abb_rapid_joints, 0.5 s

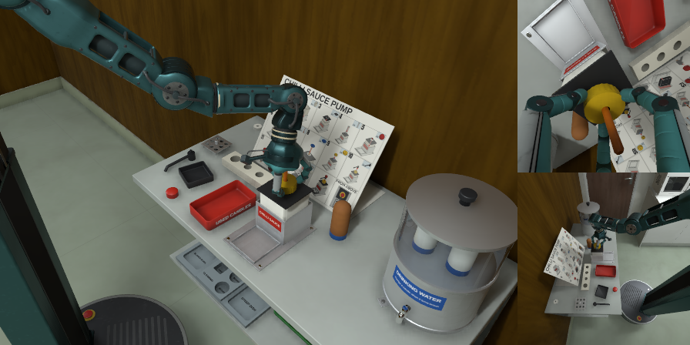R joints 1 41 43 -21 -97 -57, 582 -11 171, 15 22 -96, 54 80 27, 55, tips 0 -35 152, 31 18 151, -31 18 152. Torso joints 839. Base. Camera 310 -855 907, 18 76 -62, 97 -23 1
MoveAbsJ [0.6,40.7,42.6,-20.6,-96.8,-56.6], vmax, fine, tool0;
g_MoveTo 54.6;
Set_thumb [0.0,-35.3,151.6];
Set_index [30.8,17.8,151.4];
Set_middle [-31.1,18.0,151.8];
Set_torso [838.9];
Set_base [0.0,0.0,0.0];

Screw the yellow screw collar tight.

MoveAbsJ [1.1,42.0,39.7,3.8,-105.7,9.6], vmax, fine, tool0;
g_MoveTo 39.6;
Set_thumb [0.0,-20.4,147.0];
Set_index [11.7,7.3,144.7];
Set_middle [-11.8,6.4,144.1];
